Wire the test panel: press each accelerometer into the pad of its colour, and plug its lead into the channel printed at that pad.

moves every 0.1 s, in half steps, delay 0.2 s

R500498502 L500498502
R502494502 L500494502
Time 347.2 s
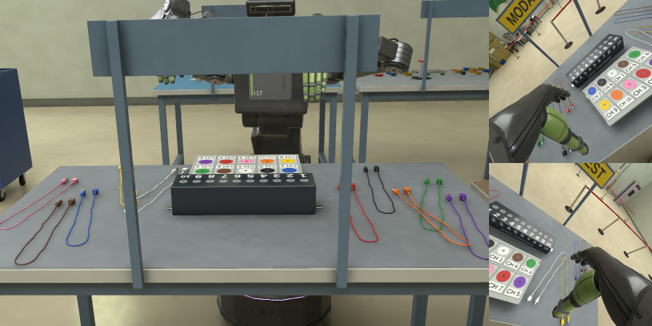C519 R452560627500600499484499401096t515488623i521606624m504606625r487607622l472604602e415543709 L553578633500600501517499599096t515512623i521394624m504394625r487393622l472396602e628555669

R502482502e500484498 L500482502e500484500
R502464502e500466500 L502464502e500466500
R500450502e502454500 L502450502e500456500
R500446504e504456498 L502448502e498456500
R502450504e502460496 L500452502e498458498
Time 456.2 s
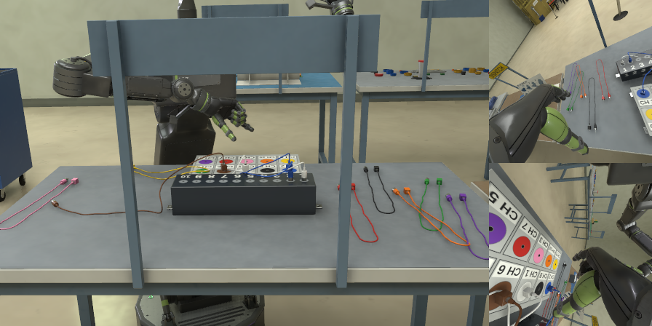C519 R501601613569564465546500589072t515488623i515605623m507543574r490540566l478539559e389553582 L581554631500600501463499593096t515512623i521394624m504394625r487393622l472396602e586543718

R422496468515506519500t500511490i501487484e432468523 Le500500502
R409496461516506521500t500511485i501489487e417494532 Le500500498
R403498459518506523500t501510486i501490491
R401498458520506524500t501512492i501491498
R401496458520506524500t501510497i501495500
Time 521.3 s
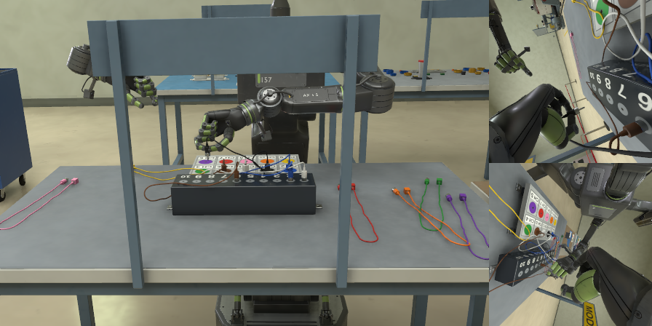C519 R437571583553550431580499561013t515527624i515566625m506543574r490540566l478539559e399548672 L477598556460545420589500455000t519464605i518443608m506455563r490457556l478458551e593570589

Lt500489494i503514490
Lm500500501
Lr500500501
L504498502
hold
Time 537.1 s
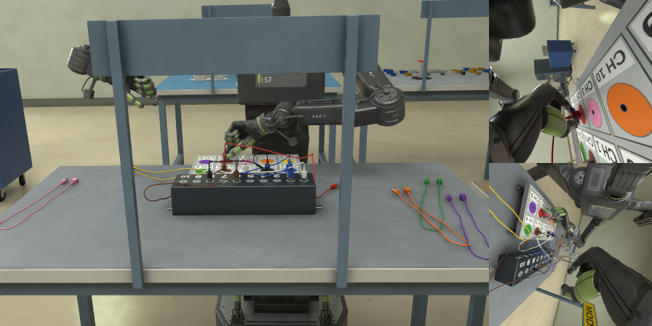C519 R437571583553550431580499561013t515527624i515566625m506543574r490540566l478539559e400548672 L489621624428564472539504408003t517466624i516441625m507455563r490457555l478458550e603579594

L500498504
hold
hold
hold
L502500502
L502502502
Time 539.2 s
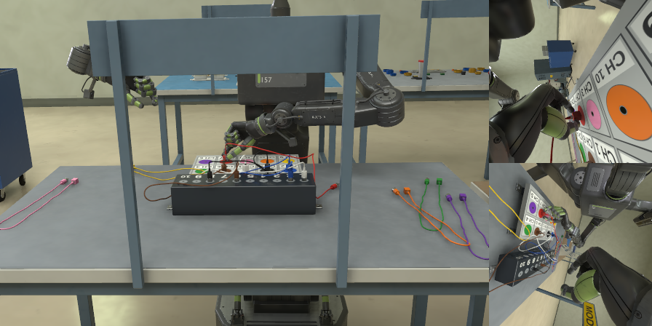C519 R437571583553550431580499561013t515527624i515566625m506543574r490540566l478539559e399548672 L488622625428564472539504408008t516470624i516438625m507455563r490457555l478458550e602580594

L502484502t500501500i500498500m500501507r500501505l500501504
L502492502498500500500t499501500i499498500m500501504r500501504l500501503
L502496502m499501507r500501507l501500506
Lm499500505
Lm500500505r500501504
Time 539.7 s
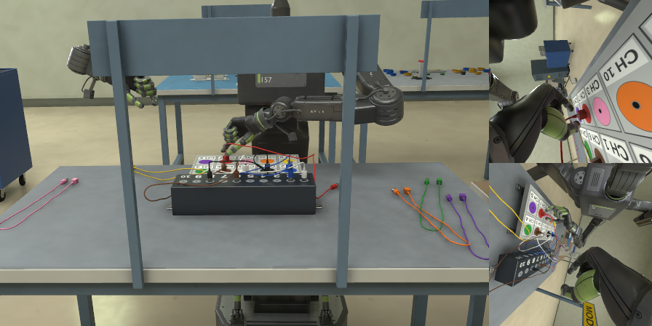C519 R437571583553550431580499561013t515527624i515566625m506543574r490540566l478539559e399548672 L488618625429564470539500408012t516472624i515435625m507456568r490459560l478460554e602579593

Lt500495500i501504500r500500502l500500502
L502500502
hold
L502502502t500496500i500503500
Lt500496500i500503500
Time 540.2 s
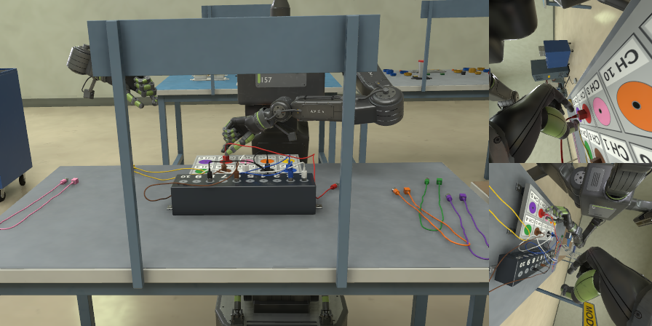C519 R437571583553550431580499561013t515527624i515566625m506543574r490540566l478539559e399548672 L488618625429564470539500408008t515469624i516436625m507457574r490460566l479461560e602579593

Lt500496500i500503500
L502502502t500496500i500504500
L502504500t500496500i500504500
L504504500t500501500i500504500
L504506500i500504501
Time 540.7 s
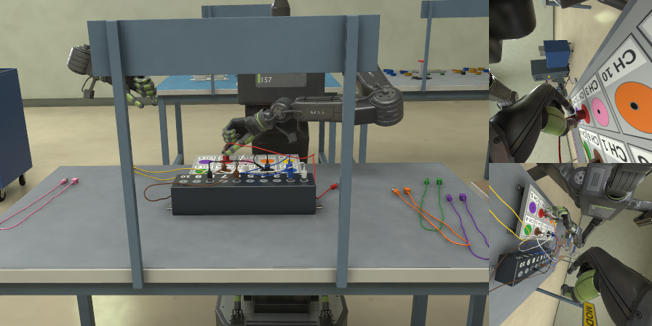C519 R437571583553550431580499561013t515527624i515566625m506543574r490540566l478539559e400548672 L488619625429564470539500408000t515464625i516441625m507457574r490459566l479461560e602579593

L502510502i500504500
L502514500i501506499
L504516498t502491498i502510496r500500499l500500499
L504518496t503482494i503518492m500500497r500500497l500500497
L504518496t506475491i505526488l501500497
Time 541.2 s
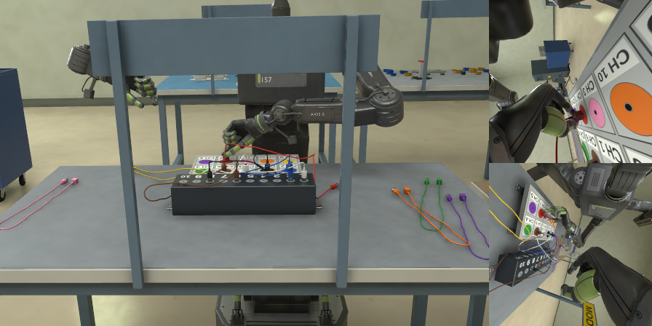C519 R437571583553550431580500561013t515527624i515566625m506543574r490540566l478539559e400548672 L488621625428563470539500408001t512466624i516443627m507457574r490459566l479461560e602580594

Lm500500497r500500497
Lt509478492m500500497r500500497l501499497
Li505525489m500500497
Lm500500497r500500497
Lt510478492m500500497r499500497l500500498
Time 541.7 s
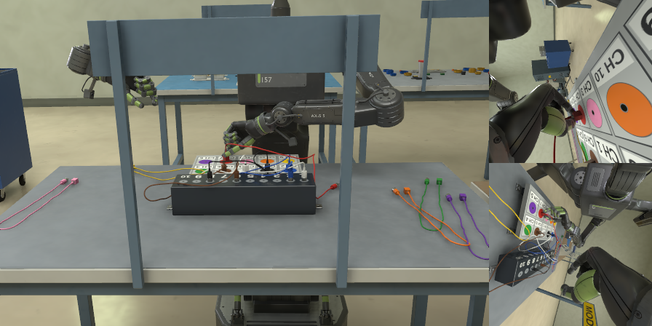C519 R437571583553550431580499561013t515527624i515566625m506543574r490540566l478539559e399548672 L488621625428563470539501408000t509463623i516443626m507457570r490459562l479461556e602580594

L504518498
L504520498t511478492m500500497r500499497l500500498
L506522498t509478492m500500497r500499498l500499498
L506524498
hold
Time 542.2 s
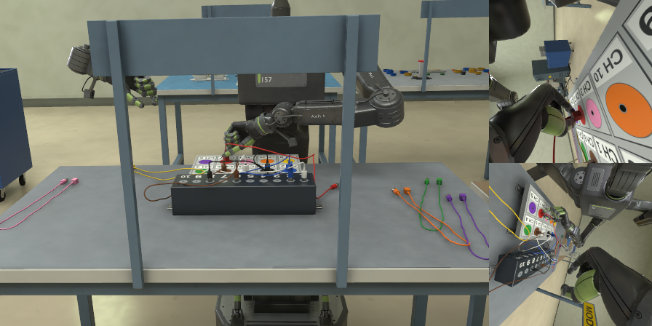C519 R437571583553550431580500561013t515527624i515566625m506543574r490540566l478539559e399548672 L488622625428562470539501408000t508463623i516443626m507456566r490459558l479460553e602580594

Lt511478492m500499499r500499499l500499499
hold
hold
L504508498t507488497i503514495
L502498500t501499500i500501500
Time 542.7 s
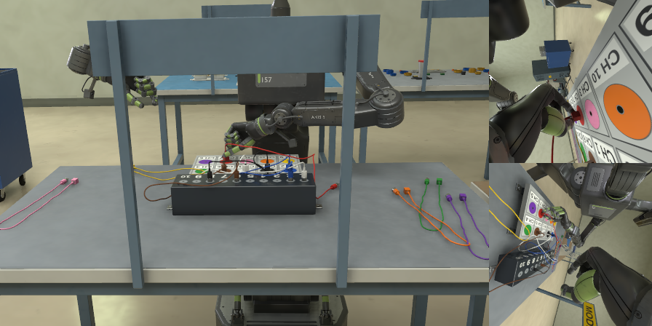C519 R437571583553550431580499561013t515527624i515566625m506543574r490540566l478539559e399548672 L488622625428562470539501408000t505462623i516443626m507455563r490458556l478458551e602581594

L502498500t500502500i500498500m500501500r500501500
L502498500t500504500i499496500
L502492500t503509500i499491499m500500502r500501502l500501502
L502484502t507512501i499490498m500500504r500499504l501502503
L502480504t508508501i499494499r500500505l501502506
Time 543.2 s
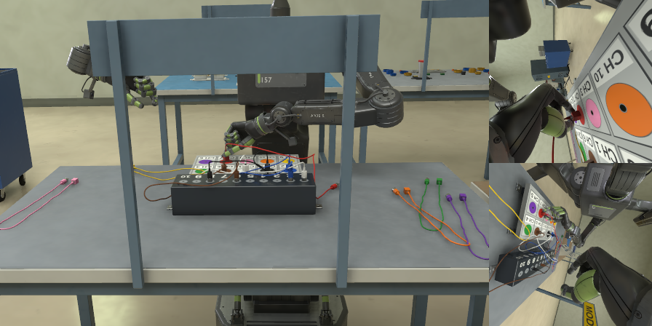C519 R437571583553550431580499561013t515527624i515566625m506543574r490540566l478539559e400548672 L488622624429564470539500408002t505465623i516440626m507456563r490459556l478458551e602580594

L502482504t506502501m499501507r500501503l500501503
L502488502i500501501r500503504
Lt502498500m499500505r500502503l500500502
Lt501499500m500500502r500500502
Lm500500502r500500502
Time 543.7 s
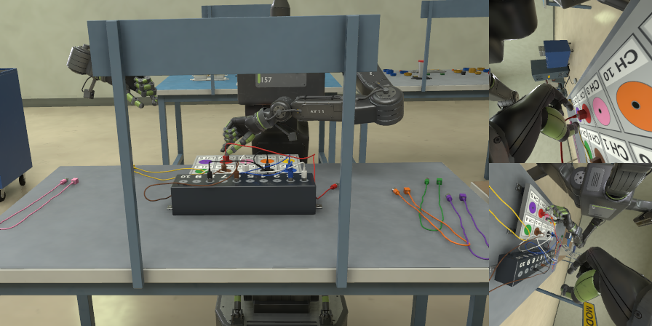C519 R437571583553550431580499561013t515527624i515566625m506543574r490540566l478539559e400548672 L488618625429564470539500408014t514473624i515432626m506457571r491461562l478460556e602579593

Lt501496500i501507499m500500502r500499502l501500503
hold
L502500502i500506500m500499501
L502502502t500497500i500504500
Lt500497500i500504500
L502500502t500497500i501505500
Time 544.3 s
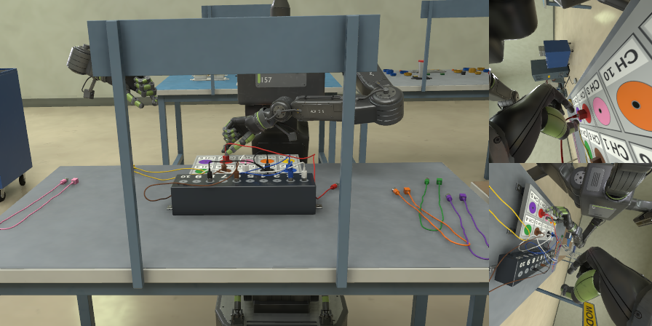C519 R437571583553550431580499561013t515527624i515566625m506543574r490540566l478539559e400548672 L488618625429564470539500408006t515469624i516439625m506457574r491460566l479461560e602579593

L502502502t500497500i501505500
L502502500t500497500i501505500
L502504500t500496501i500505500
L502506500t500501500i500501499
L504510500t501493498i501509497m500500499l500500499
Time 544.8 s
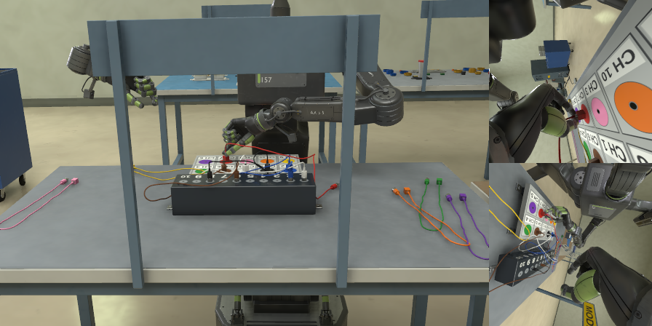C519 R437571583553550431580499561013t515527624i515566625m506543574r490540566l478539559e399548672 L488619625429564470539500408000t515466624i517445626m506456574r491460566l479461560e602579593

L504514498t502485494i503517492m500500497r500500497l500500497
L504518496t503477491i504521489
L506522494t504478491m500500497r500500497
L506524496t505477491i505524489m500500497r500500497l500500498
Lt505479492m500500497l501500498
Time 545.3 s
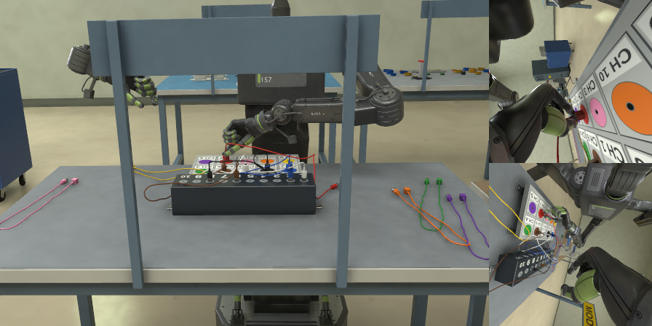C519 R437571583553550431580500561013t515527624i515566625m506543574r490540566l478539559e399548672 L488620625428563470539501408000t514464624i516447626m506456572r491460564l479460558e602579594

Lt505479492m500500497r499500497l501499498
L506522496m500500497r499500497l500499498
hold
L506516496t507480492i505523489m500500498l500500498
L504506498t506487496i503516493m500500501r500500501l501501500
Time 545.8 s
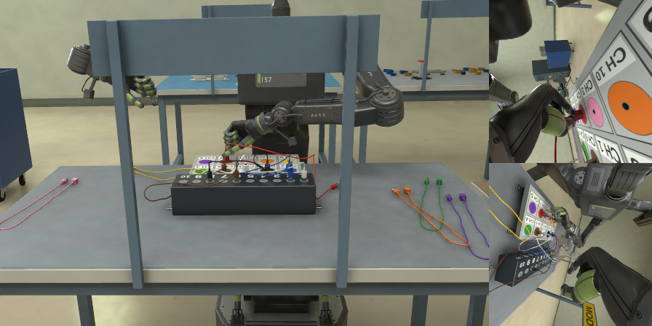C519 R437571583553550431580499561013t515527624i515566625m506543574r490540566l478539559e399548672 L488621624428562470539501408000t511462623i516447626m506456567r490460560l479460555e602580594

L508494501t506500500i501502498m500500505r500500502l500500502
L508494501t505509501i499491499r500499505l500501506
L510494501t505510501i499490499m500500503r500499505
L519488507t503510501i499490499m500500502r500500504
L529474514t501505501m500500502r500500502
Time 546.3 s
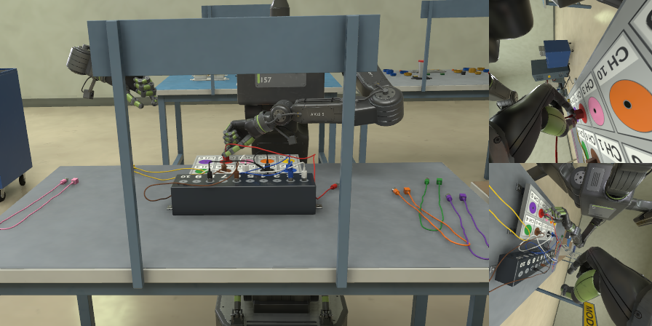C519 R436571583553550431580499561013t515527624i515566625m506543574r490540566l478539559e399548672 L488620624429563470539501408000t512463623i516444626m506456569r490460560l478460555e602579593

L541456519t500501500i500499500m500500502r500500502
L550444522i500501501m500500502
L548436522i500502501
L539440519
L525452512
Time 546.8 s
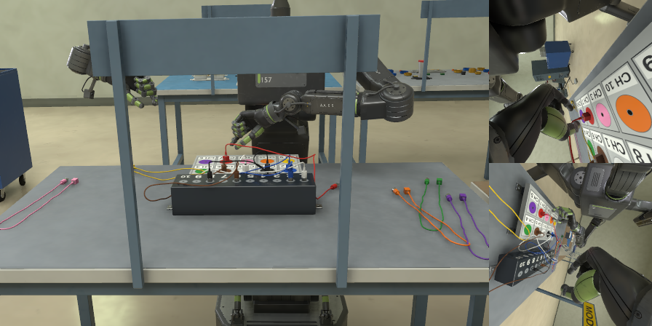C519 R437571583553550431580499561013t515527624i515566625m506543574r490540566l478539559e400548672 L497612627429564470539500408012t515472624i515433625m506456573r490460566l478461559e610576594

L514466507
L508482505
hold
hold
hold
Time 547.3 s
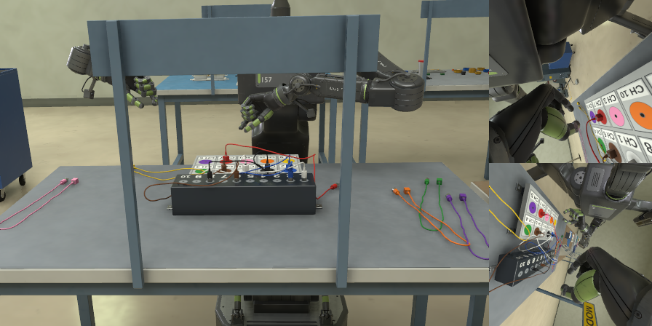C519 R437571583553550431580499561013t515527624i515566625m506543574r490540566l478539559e400548672 L503601630429564470539500408011t515472624i515435626m506456574r490460566l478461559e615569593

B499502496
L502498502 B498508485
B496517468
B494525453
B492532442
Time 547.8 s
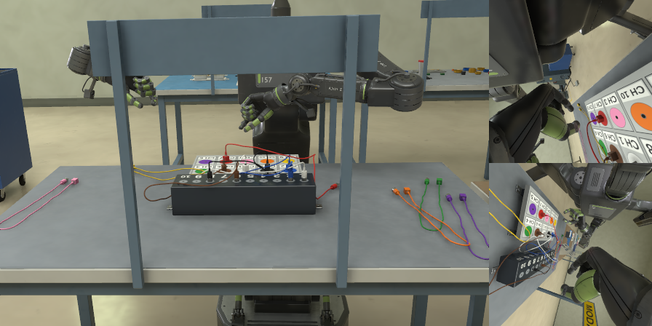C519 R435572586551550430581499558013t515527624i515566625m506543574r490540566l478539559e401548675 L503601631428564472536500407011t515472624i515435626m506456574r490460566l478461559e614569592

B491536435
B491537431
B492535433
B492532439
B494527449
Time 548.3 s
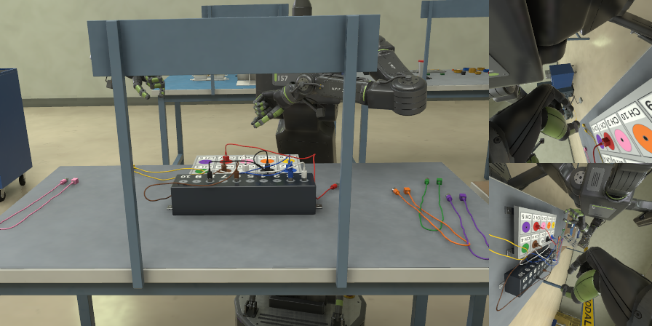C519 R437571615533550420593500538013t515527624i515566625m506543574r490540566l478539559e420548706 L513601642424564489514500401011t515472624i515435626m506456574r490460566l478461559e612569579

B495520462
B497511479
hold
hold
hold
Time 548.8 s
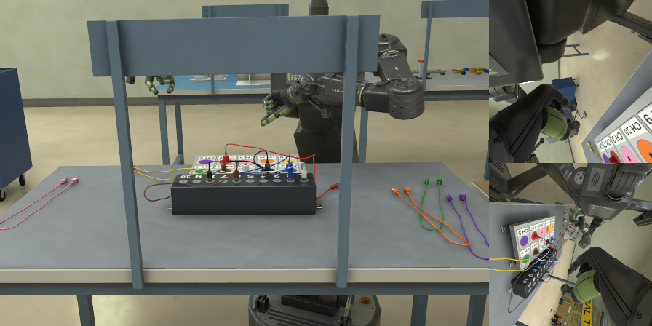C519 R440571631521550416597500524013t515527624i515566625m506543574r490540566l478539559e440548727 L519601647423564501499500400011t515472624i515435626m506456574r490460566l478461559e606569570

hold
hold
hold
hold
hold
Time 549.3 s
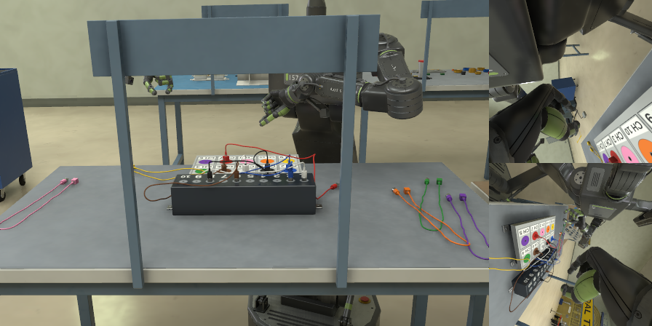C519 R439571631521550416597499524013t515527624i515566625m506543574r490540566l478539559e440548727 L518601647423564500500500400011t515472624i515435626m506456574r490460566l478461559e606569570

hold
Li500499500
Lt499508502i499490502
Lt499522503i499475502
Lt500534500i500466498
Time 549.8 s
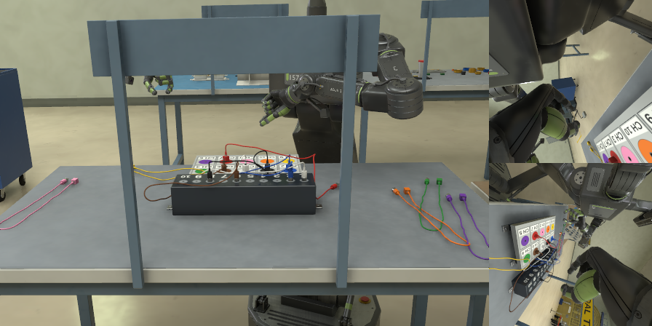C519 R439571631521550416597499524013t515527624i515566625m506543574r490540566l478539559e440548727 L518601647423564500500500400012t515472624i515434626m506456574r490460566l478461559e606569570

Lt501532497i501471496
hold
hold
hold
hold
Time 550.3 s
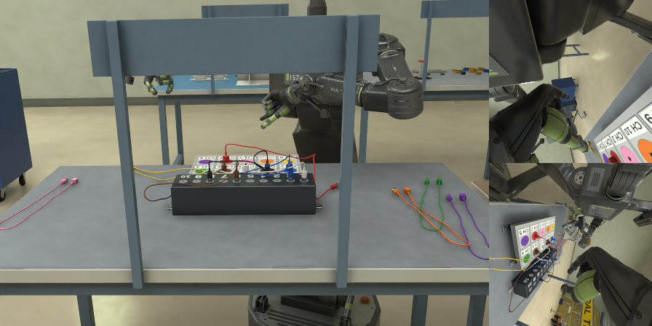C519 R439571631521550416597499524013t515527624i515566625m506543574r490540566l478539559e440548727 L518601647423564500500500400069t515510624i515396624m506456574r490460566l478461559e606569570

L515496481505496490500t500490501i500511501
L529494460510490479500t500489501
L541490439513482467500t500487500i500513499
L548488423517478459500t500490496i500512490
L553488414519476455500t499489489i500514482
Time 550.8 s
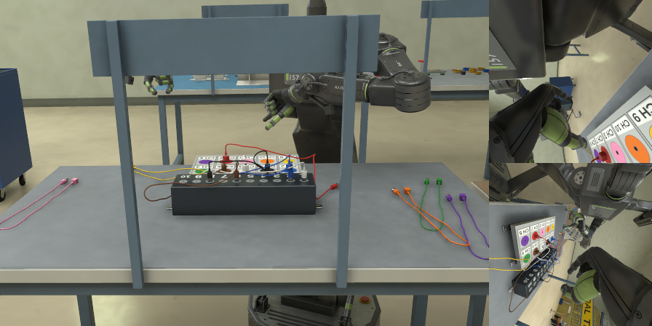C519 R439571631521550416597499524013t515527624i515566625m506543574r490540566l478539559e440548727 L522601642430572500505505400056t516502624i515406625m506456574r490460566l478461559e610565569

L555488410520476453500t500488484i501511485
L555488410520476451500t500490486i501510492
L555490410522476452500t501488491i501511498
L555492410522476452500t501489497i500505500
L555492408520476451500t501494499i501505500e522478506
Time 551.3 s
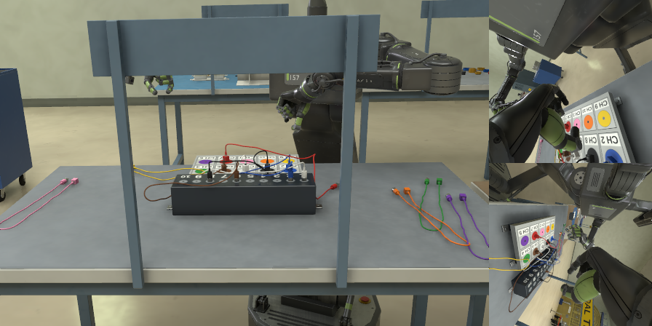C519 R439571631521550416597499524013t515527624i515566625m506543574r490540566l478539559e440548727 L537599618466594503531515406028t516484608i516425608m506456574r490460566l478461559e628555569

Re500500500 L553504414520476451500t500499500e510480503
L548522419520476451500t500501500e496488498
Re500506500 L541546431520476449500t501500500
L533562440518476451500t500500499i500501500
L526576452517478455500t500496499i500505498m500500499r500500499l501500499
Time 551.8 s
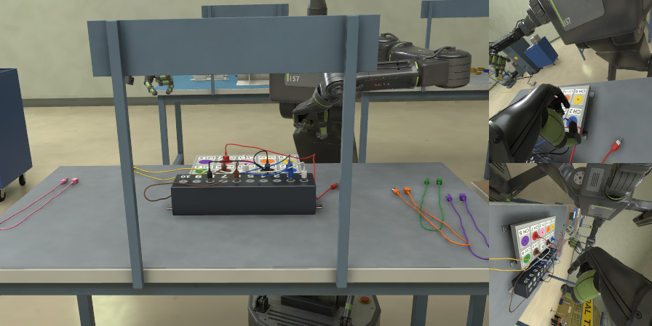C519 R439572631521550416597499524013t515527624i515566625m506543574r490540566l478539559e440549727 L552602595507598520557512419018t517477606i517432608m506456574r490460566l478461559e634551571

L523584462517480459500t500498500i500502499m500501500r500500499l501500500
L514566477510488475500t501493499i501506498m500500498r500500498l500500498
L509544491503494490500t500499501i499497501m500500501r500500501l500500501
L504522498498498498500r500500501
Lt500502501i499496501
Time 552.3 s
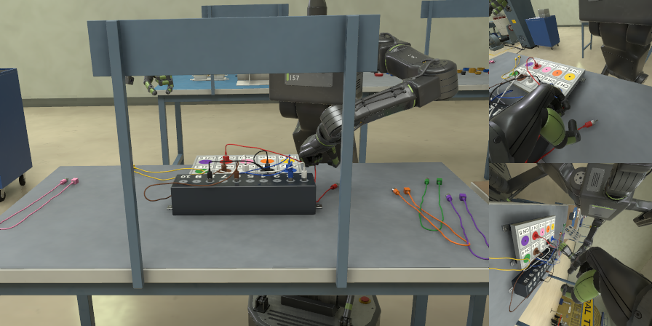C519 R439571630521550416597499524013t515527624i515566625m506543574r490540566l478539559e440548727 L558620585534587537572501431010t517472606i518437606m506457573r490460565l479461558e626558569

hold
hold
hold
hold
L511514509500500500500
L519534517
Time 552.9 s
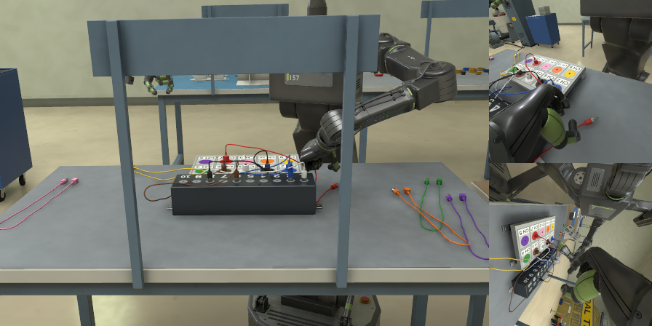C519 R439571631521550416597499524013t515527624i515566625m506543574r490540566l478539559e440548727 L559622585534587536573500431014t517474607i517433608m506456574r490460566l479461560e626559569

L526552526500498500500
L530562528500496500500
L528558526
L521546518e510518507
L511532509e500508502
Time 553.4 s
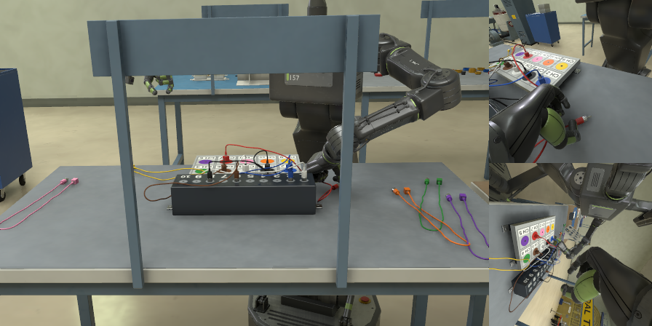C519 R439571631521550416597499524013t515527624i515566625m506543574r490540566l478539559e440548727 L563632590534586537574500432014t517474607i517433608m506456574r490460566l479461560e630564571

L504522504
L502510502
hold
Lt499500500
hold
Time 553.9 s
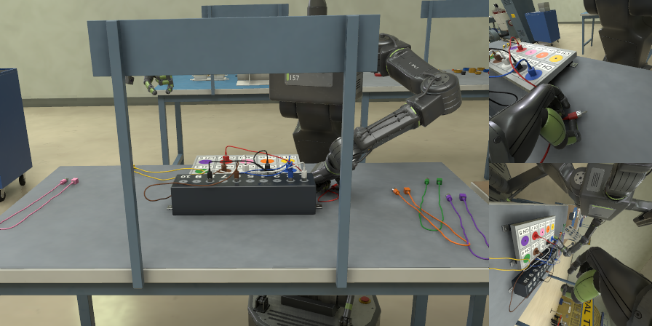C519 R439571631521550416597499524013t515527624i515566625m506543574r490540566l478539559e440548727 L566640592534587537574500432014t518474606i517433607m506456574r490460566l479461560e630567572

Lt500495500i501504500
hold
Li501505500
Li500505500
L502500502
Lt499501500i500504500
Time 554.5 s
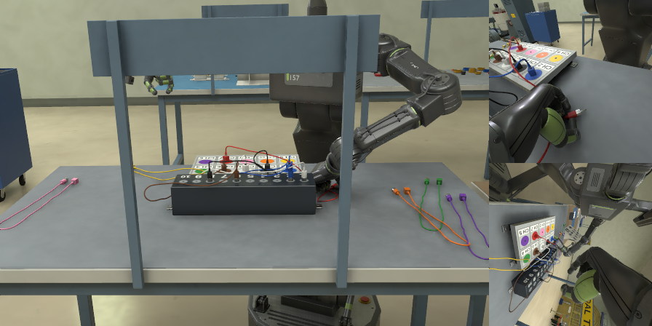C519 R439571631521550416597499524013t515527624i515566625m506543574r490540566l478539559e440548727 L566640592534587537574500432009t518471606i518437607m506456574r490460566l479461560e630567572

Lt499503500i501505500
hold
Li500505500
Li500505500
hold
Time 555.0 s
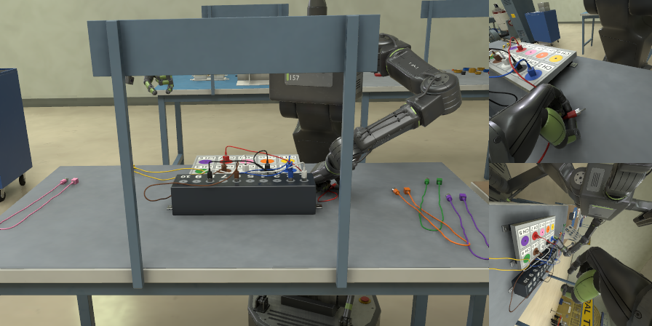C519 R439571631521550416597499524013t515527624i515566625m506543574r490540566l478539559e440548727 L566640593534587537574500432006t518471606i519442608m506456574r490460566l479461560e630567572

Lt500494498i501505497m500500499l500500499
Lt501482493i503514490m500500497r500500497l500500498
Lt503472485i506522481l501500497
Lt503471481i506525478m500500497r500500497
Lt504471481i507526478m500500497r500500497l501499497
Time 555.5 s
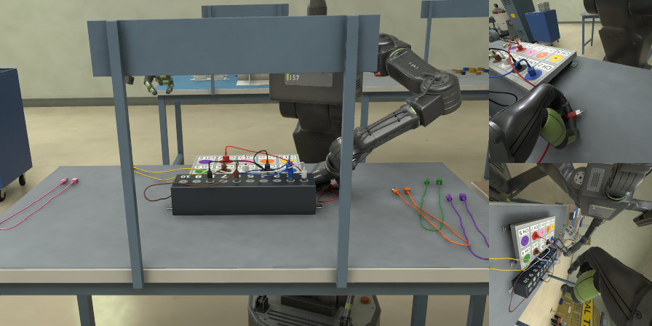C519 R439571631521550416597499524013t515527624i515566625m506543574r490540566l478539559e440548727 L566640592534587537574500432002t518469606i519447607m507456573r490460566l479461559e630567572

Lt504472480m500500497r500500497
Lt504472480i507528477m500500497r500500497l500500498
Li507528476m500500497r500500497l500500498
hold
Lt503472479m500500497r500499497l500499498
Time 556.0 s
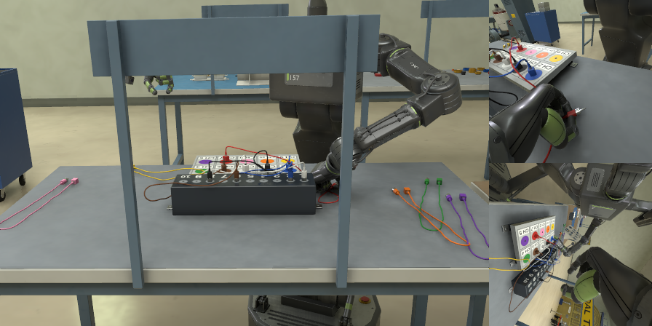C519 R439571631521550416597499524013t515527624i515566625m506543574r490540566l478539559e440548727 L566640592534587537574500432000t519466606i519445608m507456568r490460561l479460555e630567572

L502498502
L502478502
L498452500498500504500i507529475m500499498r499499499l500499498
L488424495493506516500t503475482i506527478m500499498r499499498
L481404493488510527500t503479486i506524483m500500497l500499498e526456500
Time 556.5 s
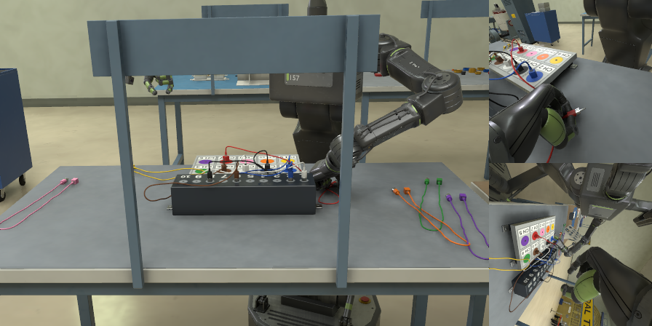C519 R439571631521550416597499524013t515527624i515566625m506543574r490540566l478539559e440548727 L566637592534587537574500432000t518465606i519444608m507456565r490459557l479459552e631567572

L473392490483514535500t502483489i505521486m500499497r500499498l500499498e524450500
L471388490481514537500t501486492i503518490m500499498l500499499
L467390489481516539500i504518489m500499500r500498500
L461392489481516539500t502483489i505521486m500500501l500500501
L449402488481516541500t502484490i504519487e490472495
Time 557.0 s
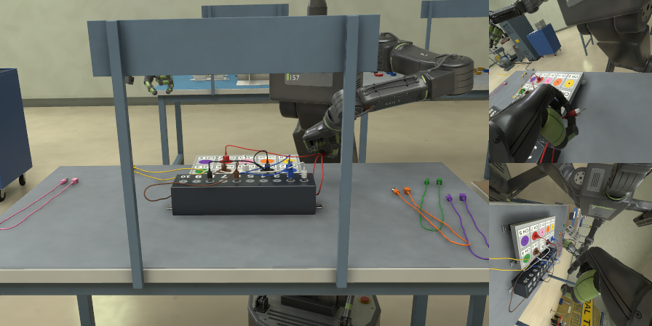C519 R439571631521550416597499524013t515527624i515566625m506543574r490540566l478539559e440548727 L558611589511597521565509424001t518466607i519445609m507455561r490458555l478457550e637556572

L435412487481518545500t502481488i505521485m500500501e483480493
L421430488479518545500t503478485i506523482e463488487
Re500504498 L411448489479516545500t503475483i506525480l501501500e453500486
L399466488481516545500e443512486
L395482488481516543500t502480487i505522484e435522487
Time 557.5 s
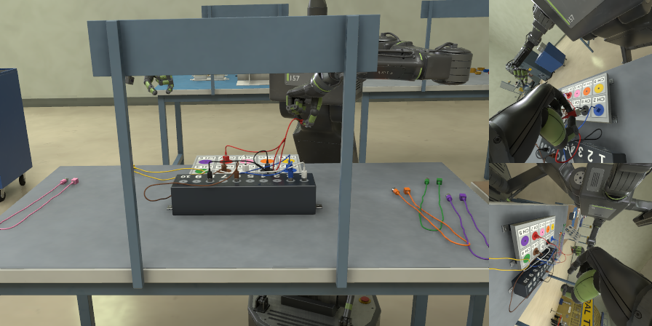C519 R439571631521550416597499524013t515527624i515566625m506543574r490540566l478539559e440548727 L538588585473596503546516413001t518466607i519445609m507455562r490456555l478457550e634549570

R504498500 L392496490481516539500t503478485i506523482e429530491
Re500502500 L393504488481514539500t503475483i506525480e424534494
L395508482481514541500t504473480i507527477e422538498
L402514471481516541500t504471477i508529474e425552506
L418524446479516543500e433560513
